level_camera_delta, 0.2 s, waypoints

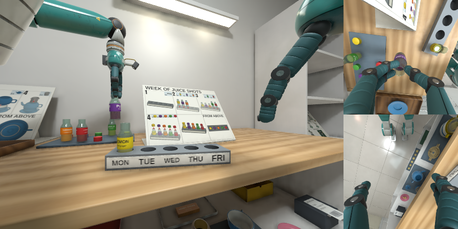R 188 -4 112, 0 100 0, -70 0 72, 126, tips 0 -75 146, 12 74 147, -12 74 147. L -206 -77 424, 0 100 1, 38 0 -93, 13, tips 0 16 145, 12 -11 146, -12 -18 147. Base. Head 46 0. Camera 125, 0 0 100, 100 0 0

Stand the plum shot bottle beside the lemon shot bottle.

R500500500500500500500 L539485467499500499487t500485494i500509496m500514495 B500500500
